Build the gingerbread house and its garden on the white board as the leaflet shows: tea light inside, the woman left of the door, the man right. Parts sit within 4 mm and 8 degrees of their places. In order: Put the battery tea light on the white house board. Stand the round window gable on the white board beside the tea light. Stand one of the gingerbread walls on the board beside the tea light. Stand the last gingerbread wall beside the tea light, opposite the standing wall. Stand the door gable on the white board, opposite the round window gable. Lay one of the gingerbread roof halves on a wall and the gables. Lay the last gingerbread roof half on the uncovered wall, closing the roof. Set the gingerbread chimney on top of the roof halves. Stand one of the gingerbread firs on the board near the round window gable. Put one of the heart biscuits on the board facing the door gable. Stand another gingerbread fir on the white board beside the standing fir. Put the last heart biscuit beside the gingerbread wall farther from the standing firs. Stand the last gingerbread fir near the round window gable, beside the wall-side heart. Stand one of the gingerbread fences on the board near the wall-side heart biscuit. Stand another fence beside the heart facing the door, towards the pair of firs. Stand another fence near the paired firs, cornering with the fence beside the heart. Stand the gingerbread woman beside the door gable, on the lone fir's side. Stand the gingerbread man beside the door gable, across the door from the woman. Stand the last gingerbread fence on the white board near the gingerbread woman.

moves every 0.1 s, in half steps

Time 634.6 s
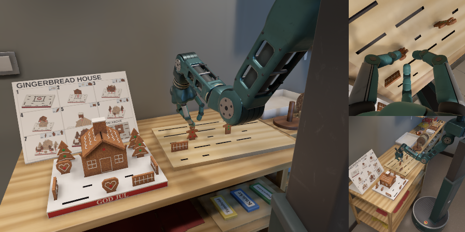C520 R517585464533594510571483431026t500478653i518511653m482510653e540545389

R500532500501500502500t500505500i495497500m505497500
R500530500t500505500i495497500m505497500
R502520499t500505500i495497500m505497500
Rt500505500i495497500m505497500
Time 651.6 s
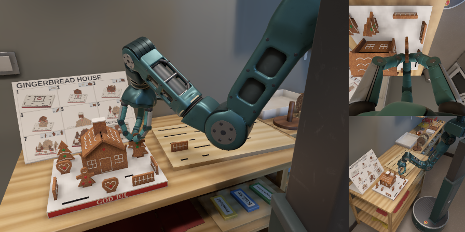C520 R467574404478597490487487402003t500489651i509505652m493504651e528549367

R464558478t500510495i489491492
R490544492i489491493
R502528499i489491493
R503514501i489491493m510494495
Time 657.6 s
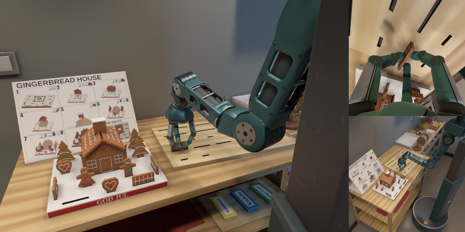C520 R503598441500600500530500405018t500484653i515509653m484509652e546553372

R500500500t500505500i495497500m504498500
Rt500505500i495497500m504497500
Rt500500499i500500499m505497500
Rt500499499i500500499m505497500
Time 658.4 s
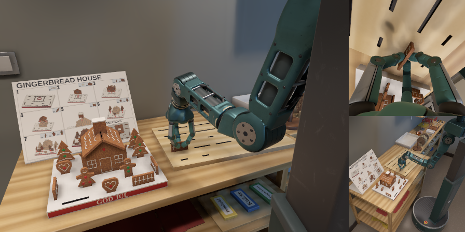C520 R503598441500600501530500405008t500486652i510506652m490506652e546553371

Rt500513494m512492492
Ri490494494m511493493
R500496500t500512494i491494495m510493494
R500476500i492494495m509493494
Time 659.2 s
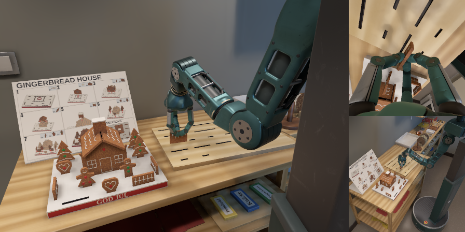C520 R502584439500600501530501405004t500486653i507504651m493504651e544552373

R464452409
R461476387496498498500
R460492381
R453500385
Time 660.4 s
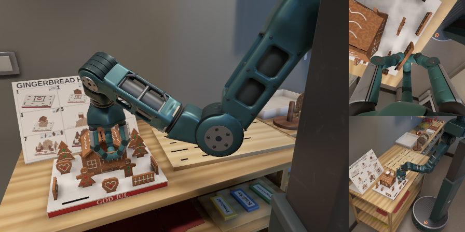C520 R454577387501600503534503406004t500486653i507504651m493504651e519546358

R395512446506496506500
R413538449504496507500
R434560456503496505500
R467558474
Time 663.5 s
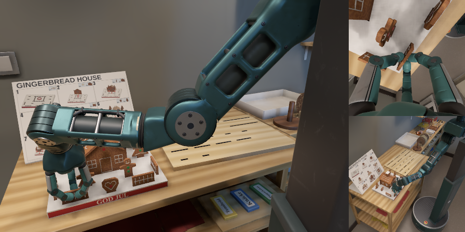C520 R434597375500600508537507407011t500483652i511506651m489506651e506537352

Rt500497500i509505503m491505502
R500498500i504503501m495503501
R500482500t500494500i506503500m494504500
R502462499t500489500i509505500m491505500
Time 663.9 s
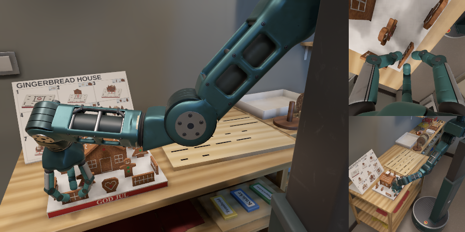C520 R433594375500600508537508407027t500478652i519511652m481511652e506537352

R506448498t500488500i510506500m490506500
R512438497
R530432495t500496500
R551432491
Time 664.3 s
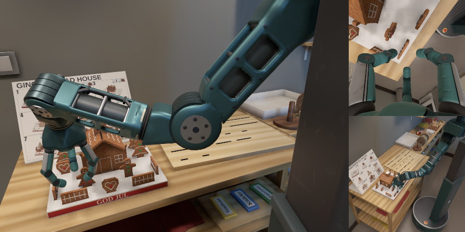C520 R438581374499600508537508407047t500468652i527516652m472516652e508539352

R564436488
R569438485
R561450487
R546462490
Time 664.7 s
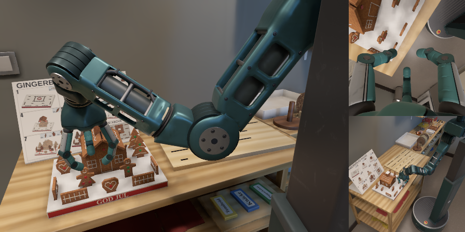C520 R451569372499600508537508407048t500468652i528516652m472516652e516544351

R526478496
hold
hold
hold
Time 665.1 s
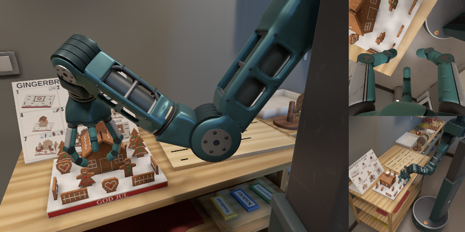C520 R453567371500600508537508407048t500468652i528516652m472516653e517545351

hold
hold
hold
hold
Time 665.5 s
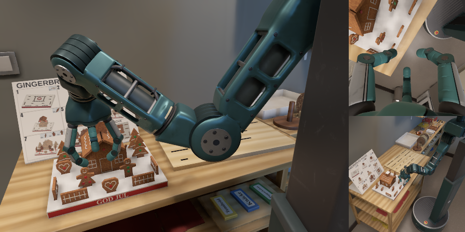C520 R453567371500600508537508407048t500468652i528516652m472516653e516545351

hold
hold
hold
hold
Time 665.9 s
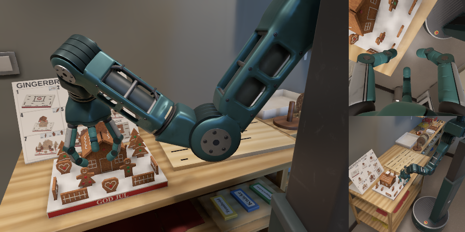C520 R453567371500600508537507407048t500468652i528516652m472516653e516545351

done
